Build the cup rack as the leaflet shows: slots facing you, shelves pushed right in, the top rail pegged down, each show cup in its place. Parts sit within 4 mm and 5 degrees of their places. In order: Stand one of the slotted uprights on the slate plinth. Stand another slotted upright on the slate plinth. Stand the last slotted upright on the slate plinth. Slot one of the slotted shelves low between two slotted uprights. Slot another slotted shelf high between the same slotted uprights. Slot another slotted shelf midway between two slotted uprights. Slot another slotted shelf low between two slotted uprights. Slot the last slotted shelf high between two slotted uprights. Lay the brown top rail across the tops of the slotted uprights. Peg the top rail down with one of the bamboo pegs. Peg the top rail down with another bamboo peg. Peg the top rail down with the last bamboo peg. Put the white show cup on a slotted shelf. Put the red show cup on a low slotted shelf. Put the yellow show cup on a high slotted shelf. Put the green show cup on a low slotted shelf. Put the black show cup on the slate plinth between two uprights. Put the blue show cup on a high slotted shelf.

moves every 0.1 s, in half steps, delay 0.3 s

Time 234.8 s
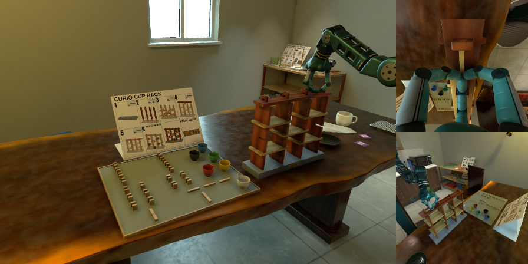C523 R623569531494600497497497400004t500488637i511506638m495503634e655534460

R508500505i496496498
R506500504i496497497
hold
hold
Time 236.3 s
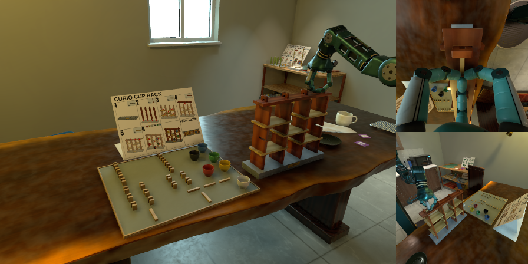C523 R625569532494600497497497400006t500487638i512507638m494504635e657534461

Ri501501498
Ri500500499
hold
R502500500500500498500t500495500i504502500m495503501
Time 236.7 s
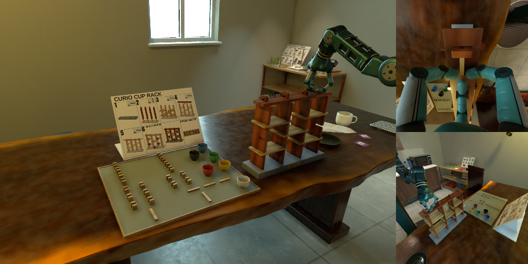C523 R625569532494600497497497400016t500483637i515509637m487507636e657534461

R508500503502500496500t500491500i508505500m491505501
R513500507502498496500m492505500
R515502507502498494500
R515500507504500494500
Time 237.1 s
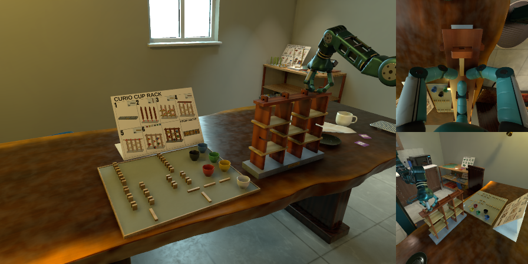C523 R626569532495600498497497400025t500479637i518510637m483510637e657533461

R513500507504500494500
R510502505t500496500i503502500m497502500
Rt500495500i504502500m496502500
hold
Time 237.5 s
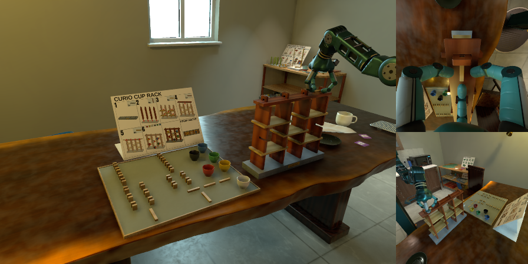C523 R629570534500600499498499400036t500474637i523513637m477513636e657533461

hold
hold
hold
R504498502
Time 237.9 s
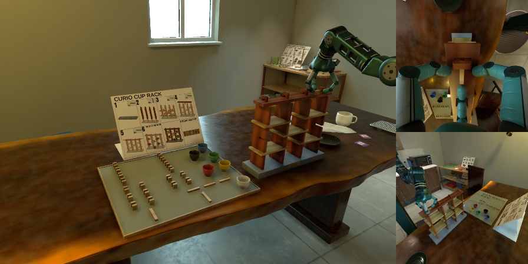C523 R630570534500600500498500400045t500469637i527515637m474515636e657533461

R510498505
R517500509
R519500511
R519500511
R517498509
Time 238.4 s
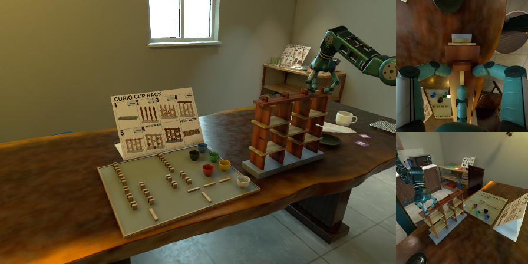C523 R632570535500600499498499400045t500469637i527515637m474515636e658533462

R513498507
R510500505
hold
hold
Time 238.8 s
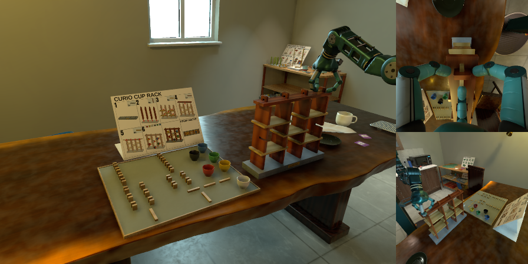C523 R635570537500600499498499400045t500469637i527515637m474515636e660533463

hold
hold
hold
hold
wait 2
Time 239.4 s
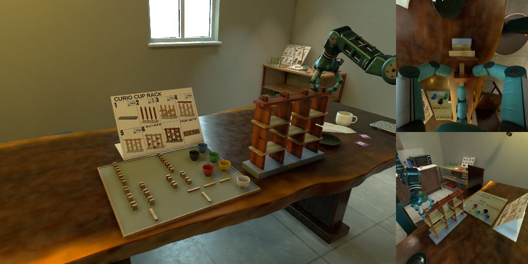C523 R636570538500600499498499400045t500469637i527515637m474515636e661533463

R500480500
R496460496t500501500i497498500m502499500
R491444493500498500500t500507500i492496500m507496500
R483442483t500510500i489494500m510494500
R461448463496492500500t500512500i490494500m510494500
R439460440492486501500t500502498i497498497m503498498
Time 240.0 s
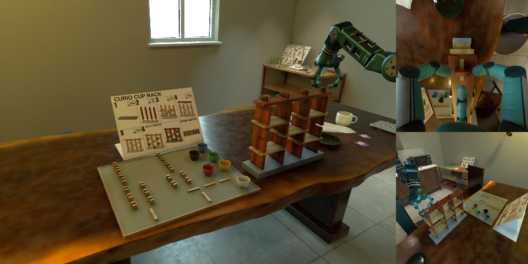C523 R635563537500600500498500400041t500471637i524514637m475514636e660529463

R429466431492484501500t500507495i490494492m510494493
R426472425492484501500t500500501i499499500m502499500
R426480423492484501500t500502502
R426486421494484502500i503502503m497502503
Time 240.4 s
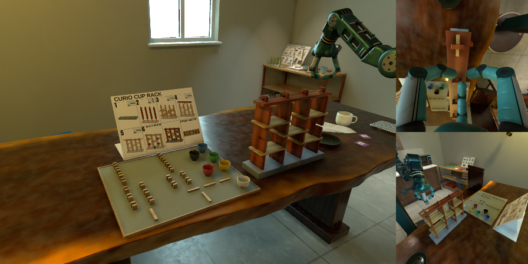C523 R624553526500600496506496400021t500480635i515509634m484509634e653527461

R426494419494484502500t500506496i492495495m508496495
R428502419494484502500t500502500i500500501m499500501
R430510419494486500500
R432516417494488500500
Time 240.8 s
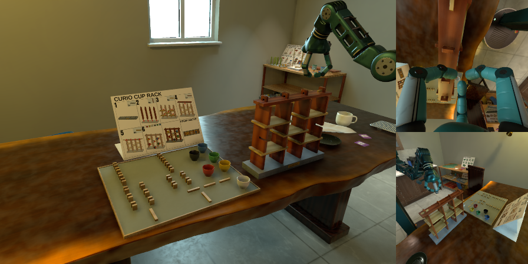C523 R608550509499600492518492402016t500482636i513508635m487508635e644530454

R436524417494490500500
R438532416494490500500i501501500
R442542416496492500500
R448548420496492500500
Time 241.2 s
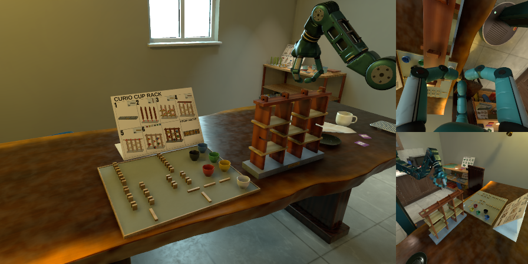C523 R593553492500599488528489405016t500484636i514508637m486508636e635534445

R452556421
R456564423498496500500
R462572427
R471578432500500498500
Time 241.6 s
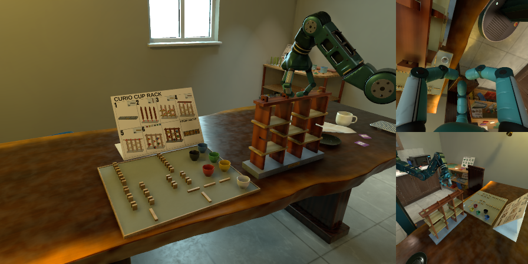C523 R581564474500599485533486407017t500483637i514508636m485508636e630542434

R477584438502502498500
R484590441502504498500
R490594447504506498500
R494598452506506500500
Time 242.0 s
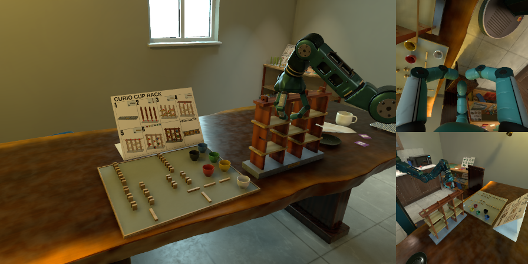C523 R574580459502599486533486407017t500483637i514508636m485508636e630553423

R501600458506504500500
R507602463508506499500
R514602467508506501500
R518604471510504501500
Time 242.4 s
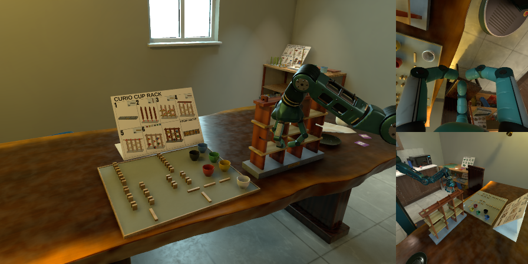C523 R573601449502599489529489405017t500483637i514508636m485508636e634564413

R520600474510504501500
R520592476510504503500
R519574483508502503500
R513552487506500504500
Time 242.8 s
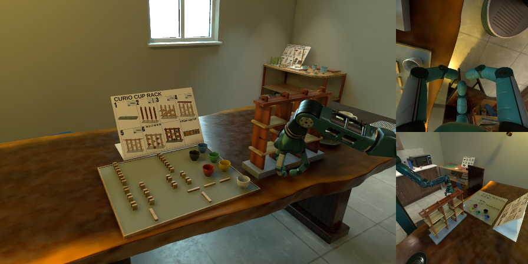C523 R576624442502600496526496403017t500483637i514508636m485508636e642574406

R508526493
hold
hold
hold
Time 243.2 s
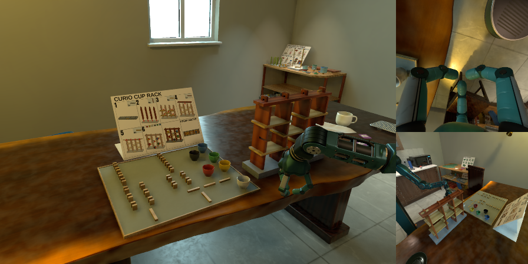C523 R579635440500600501525501403017t500483637i514508636m485508636e647578402

R500500500 B505500499
B513500496
B523500491
B532500487
B541499485
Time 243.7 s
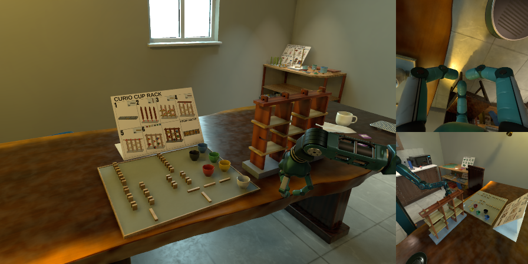C523 R579635440499600500525501403017t500483637i514508636m485508636e645578402

B548499482
B555499480
B560499479
B565499477
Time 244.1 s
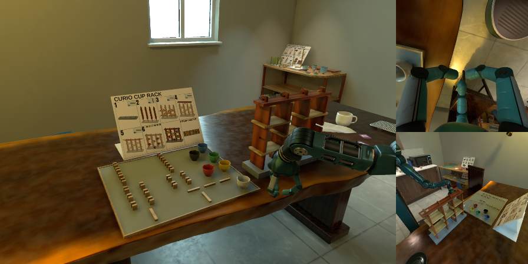C523 R566635440500600501521501402017t500483637i514508636m485508636e629578400

R498502500 B568498476
B570498474
B570498476
R500500502 B570498477
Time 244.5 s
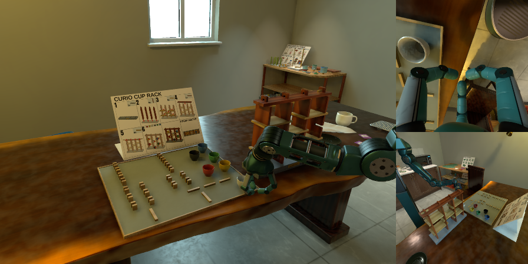C523 R544635443500600501515501401017t500483637i514508636m485508636e603578398

B567498477
B563499478
B559499480
B554499481
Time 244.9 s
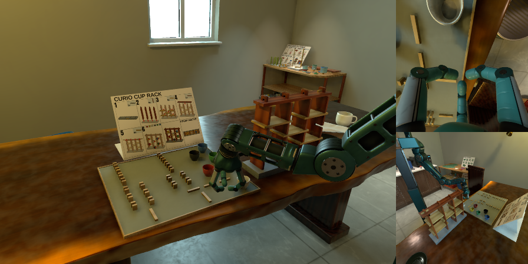C523 R519635448500600501507501400017t500483637i514508636m485508636e575578399

R502498500 B546499483
B538499487
B530500491
B521500494
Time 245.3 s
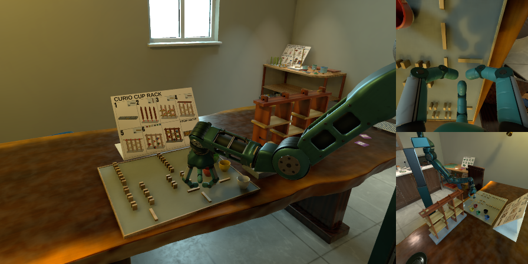C523 R499636453500600501501501400017t500483637i514508636m485508636e553578400

B511500496
hold
R504498500
hold
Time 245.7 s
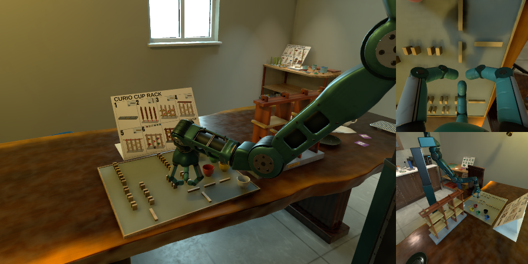C523 R489636455500600501498501400017t500483637i514508636m485508636e544578401

hold
hold
hold
hold
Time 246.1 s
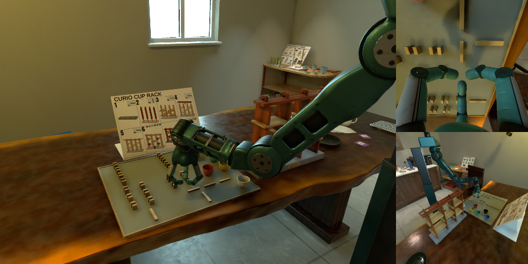C523 R490635455500600501498500400017t500483637i514508636m485508636e544578401

hold
hold
hold
R506506506500492500500
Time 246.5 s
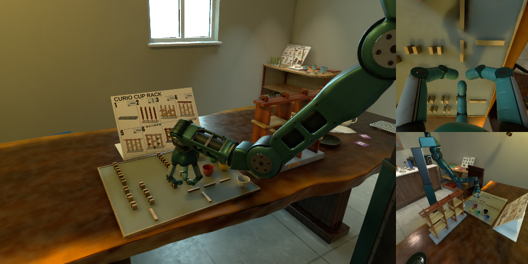C523 R489635455500600501498501400017t500483637i514508636m485508636e544578401

R515514509500484500500
R512520505500478500500
R506520500500474500500
R502520500500476500500
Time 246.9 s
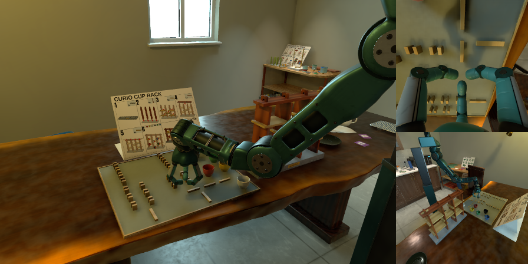C523 R490636456500600500502500400017t500483637i514508636m485508636e546579401

R500522500500482500500
R500522500
R500522498
R500522500
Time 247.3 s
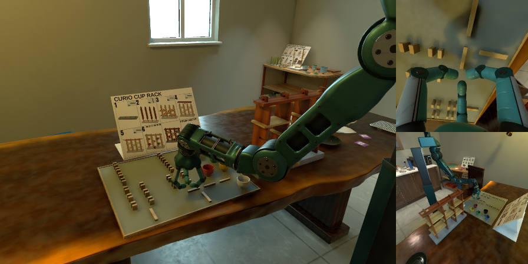C523 R492641456500600500519500402017t500483637i514508636m485508636e549581401

R500520500
R500512500
hold
hold
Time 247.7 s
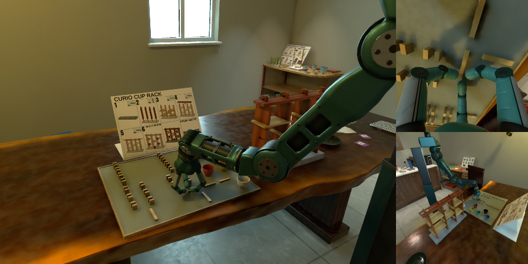C523 R492646456500600500521500402017t500483637i514508636m485508636e549581401

R500500500t500503500i498499500m502499500
Rt500505500i496498500m504497500
Rt500505500
Rt500505500i496497500m504497500
Rt500499500i499500500m505497500
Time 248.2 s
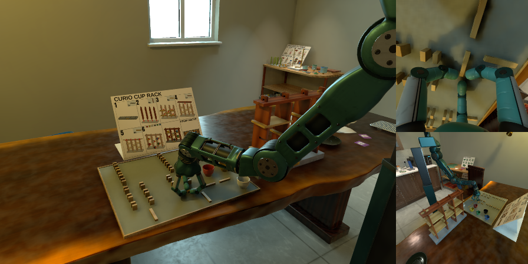C523 R492647456500600500521500402015t500485637i514508636m486508637e549581401

Rt500499499
Rm505497500
Rt500502499i498499499m501500499
Rt500504498i496497497m502499497
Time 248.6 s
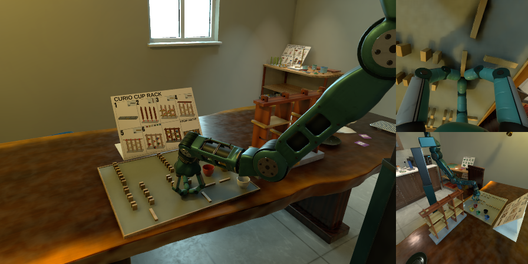C523 R492647456500600500521500402007t500487637i512507637m491505637e549581401

Ri495497496m502499496
R500498500t500504498
R500484500m502499499
R500466500
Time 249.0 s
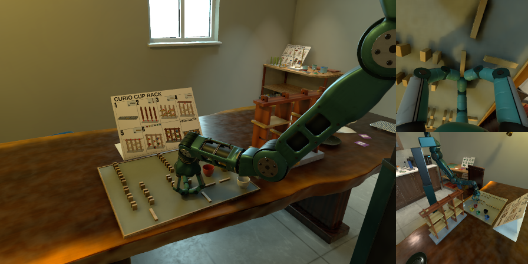C523 R492647456500600500521500402005t500488636i511507637m494503635e549581401

R500450500
R498440504
R492428521500500498500
R487416537500500496500
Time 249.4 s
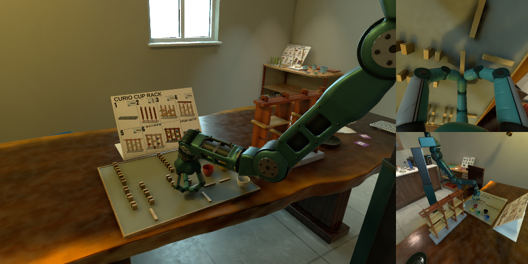C523 R492642456500600501521500402004t500488637i511507637m496502634e549581400

R484412547498500496500
R482414554500502496500
R484414557500502496500
R486412557500500496500
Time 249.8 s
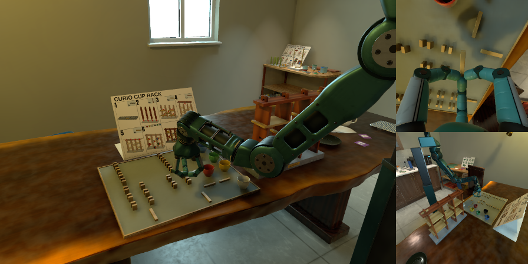C523 R490626461501600501521500402004t500488637i511507637m496502634e544576406

R488412555502500496500
R490412553
R492412553502502498500
R494410551
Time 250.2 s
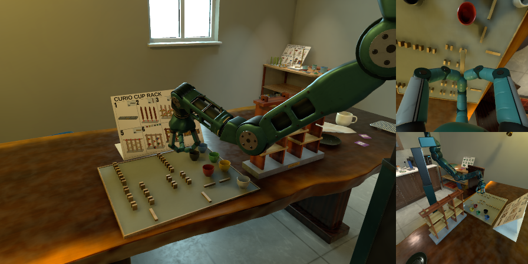C523 R487607474504600500520499402004t500488637i511507637m496502634e536564416

R496408548502500500500
R499408546
R501406544504500500500
R501406542
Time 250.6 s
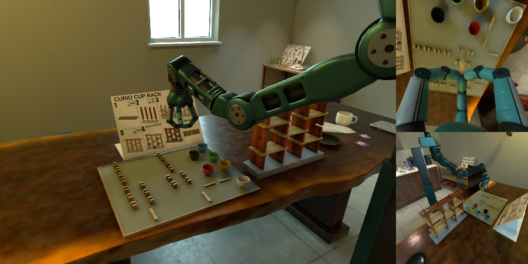C523 R485588485506600501520500402004t500488637i511507637m496502634e531549425

R503410540
R505418534502500500500
R504436526504500502500
R503454518
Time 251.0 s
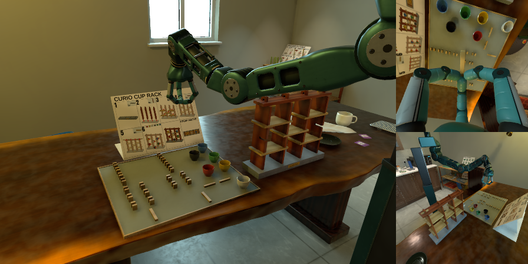C523 R485568494506600503520502402004t500488637i511507637m496502634e528533433

R503476510
hold
hold
hold
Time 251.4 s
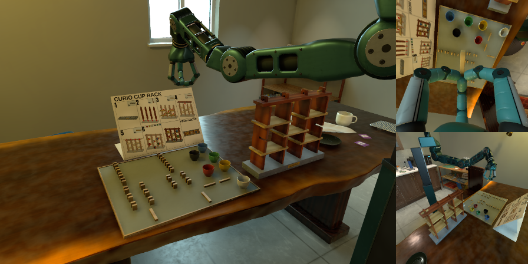C523 R486555500505600505520504402004t500488637i511507637m496502634e528525436

hold
hold
B494500498
B484500493
R504498500 B472500488
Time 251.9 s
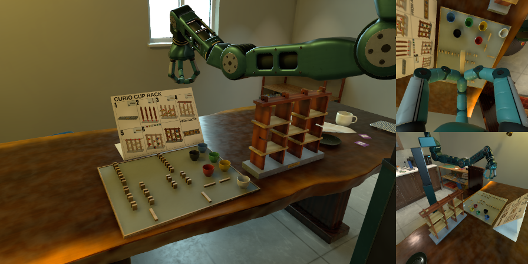C523 R486555500505600505520504402004t500488637i511507637m496502634e528525436

Rt500504497i495498497 B462501484
B452501480
B444501477
R504498500 B439501475
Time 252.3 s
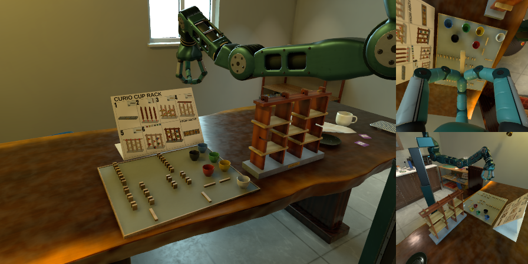C523 R500556504506600505517504401004t500488637i511507637m496502634e541525438

B436502472
B433502471
B433502473
B436501475
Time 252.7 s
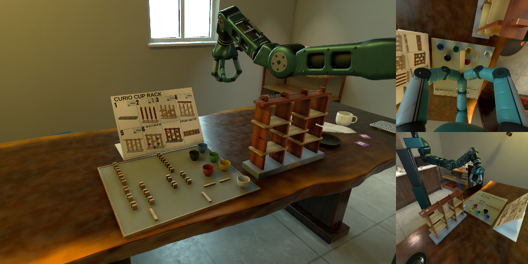C523 R536555511506600504509504400004t500488636i512507637m496502634e571525443

B441501476
B447501478
B456501481
R492502499 B466501485
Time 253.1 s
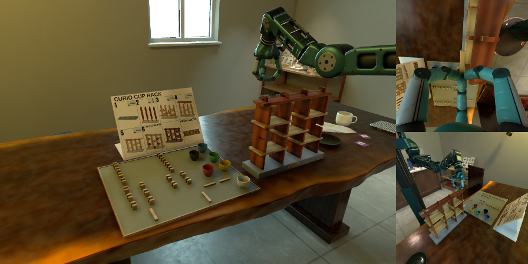C523 R576555516506600504501504400004t500488636i512507637m496502634e604525445

B476500490
B488500496
hold
hold
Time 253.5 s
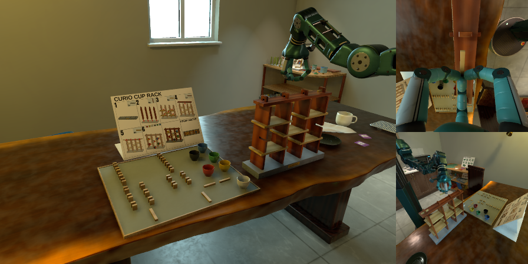C523 R598555518506600503497504400004t500488636i512507637m496502634e623525446

Ri494498497
Ri494498497
Ri494498497
Ri494498497
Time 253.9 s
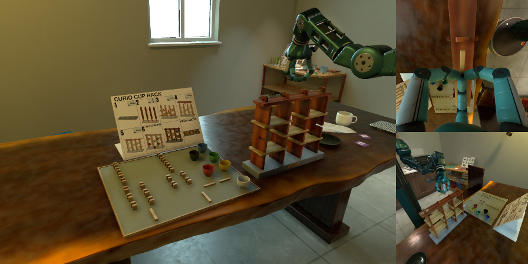C523 R597555518506600503497504400004t500488636i512507637m496502634e624525445

Ri494498496
Ri494498496
Ri494498496
Ri494498496
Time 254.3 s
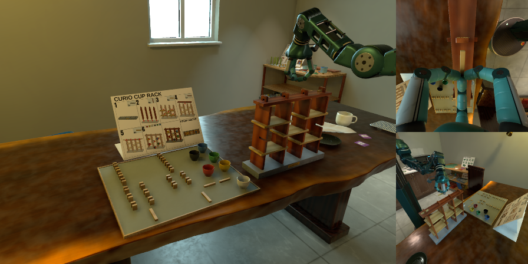C523 R598555518506600503496504400003t500488636i511507638m496502634e624525446

R506504500i494498496
R514514497500498500500i494498496
R514524497i494498496
R510528501i494498496
